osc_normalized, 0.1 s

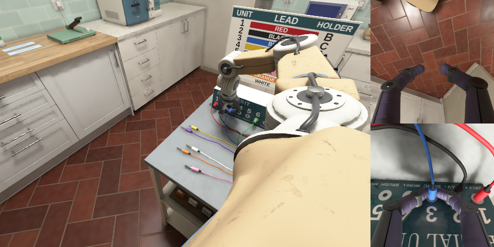R 260 -731 45, 0 -45 -89, 100 0 0, 7, tips 0 -12 145, 0 12 146. L 325 295 187, 8 5 -100, -51 86 0, 25, tips 0 21 146, 0 -20 147. Base. Head -55 44. Camera 65 -67 589, 41 -59 -70, -82 -57 0

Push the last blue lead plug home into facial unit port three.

[-0.004, 0.005, -0.002, 0.000, 0.000, 0.000, 1.00, 0.000, 0.000, 0.000, 0.000, 0.000, 0.000, 0.000, -0.004, 0.001, 0.000, 0.000, 0.000, 0.60, 0.000, 0.000, 0.000, 0.000, 0.000, 0.000, 0.000, 0.000, 0.000, 0.000, 0.000]
